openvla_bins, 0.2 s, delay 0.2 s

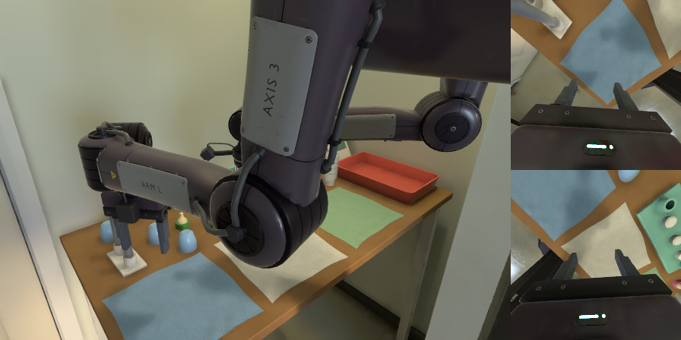R -12 94 763, 1 91 42, -14 -41 90, 71. L -213 144 645, 1 91 41, 99 5 -15, 68. Base. Camera 556, -1 -91 -41

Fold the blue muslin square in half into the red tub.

116 133 119 126 111 119 153 127 132 122 128 150 138 151 128 128 128
